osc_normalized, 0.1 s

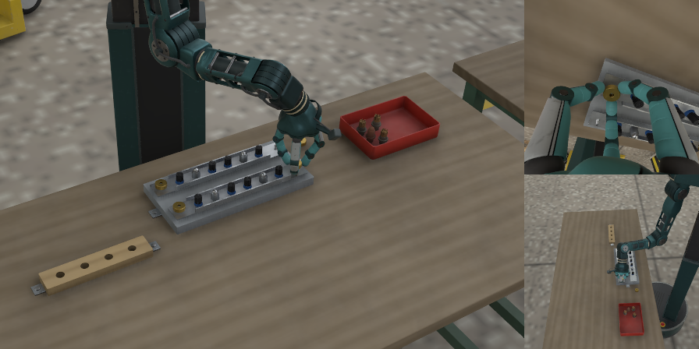R 277 305 44, 0 0 -100, 30 -95 0, 24, tips 0 -21 152, 18 10 152, -18 10 152. Base. Camera 1784 60 1229, -77 9 -63, 8 100 4

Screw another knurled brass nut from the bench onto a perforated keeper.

[0.000, 0.000, 0.000, 0.005, 0.003, 0.326, 0.63, 0.000, 0.000, 0.000, 0.000, 0.000, 0.000, 0.000, 0.000, 0.000, 0.000, 0.000, 0.000]
